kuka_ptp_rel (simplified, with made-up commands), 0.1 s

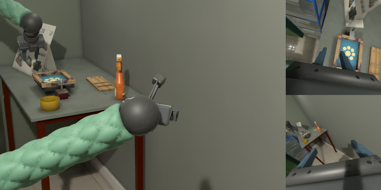R joints 19 26 4 91 93 -81 124, 816 -335 243, 34 90 -27, 91 -39 -13, 110. L joints -3 89 -27 126 -129 95 149, 452 628 179, -13 54 -83, 97 26 2, 43. Torso joints 755. Base. Camera 584 -1394 639, 18 93 -31, 98 -19 -1

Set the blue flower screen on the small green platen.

L: PTP_REL {A1 0.06, A2 0.56, A3 -0.03, A4 0.75, A5 0.48, A6 0.07, A7 0.56}
